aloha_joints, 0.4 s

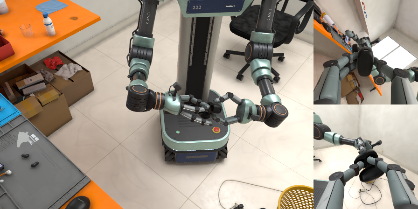R joints 22 13 85 89 -95 7, 529 -97 151, 0 97 -25, 98 4 17, 38, tips 0 -13 145, 12 11 147, -12 74 147. L joints 22 -8 65 97 -88 51, 531 -54 146, 0 -97 24, -58 20 79, 29, tips 0 22 144, 12 -24 146, -12 -24 146. Torso joints 619. Camera 1180 -288 885, -68 3 -74, 5 100 -1
[0.381, -0.133, 1.139, 1.695, -1.531, 0.885, 0.23, 0.000, 0.022, 0.144, 0.012, -0.024, 0.146, -0.012, -0.024, 0.146, 0.388, 0.231, 1.492, 1.561, -1.659, 0.115, 0.30, 0.000, -0.013, 0.145, 0.012, 0.011, 0.147, -0.012, 0.074, 0.147, 0.619]

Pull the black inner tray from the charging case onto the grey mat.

[0.381, -0.133, 1.139, 1.696, -1.531, 0.885, 0.11, 0.000, 0.000, 0.135, 0.012, -0.003, 0.139, -0.012, -0.003, 0.140, 0.383, 0.184, 1.496, 1.515, -1.653, 0.109, 0.30, 0.000, -0.012, 0.145, 0.012, 0.011, 0.147, -0.012, 0.074, 0.147, 0.619]
